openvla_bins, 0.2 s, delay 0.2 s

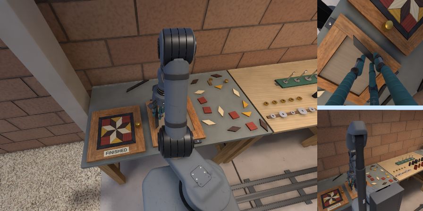R -4 54 836, -14 62 77, -99 -4 -15, 30. Base. Head -10 52. Camera 768, 0 -62 -79

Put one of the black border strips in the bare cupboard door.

130 134 132 126 123 123 49 128 128 128 128 128
